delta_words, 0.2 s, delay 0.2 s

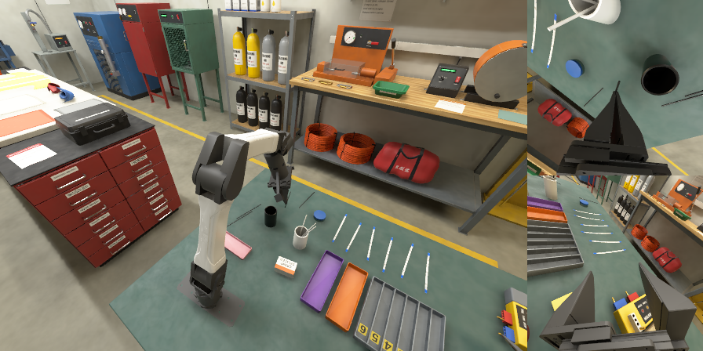R 549 542 145, -28 30 91, 73 -56 40, 75. L 79 568 540, 31 95 2, -93 31 19, 2. Camera 656, 0 64 77, 100 0 0

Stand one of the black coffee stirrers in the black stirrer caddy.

R right 0 L left 5 up 21 near 15 tipnear 11 ccw 12 tipright 3 close 2
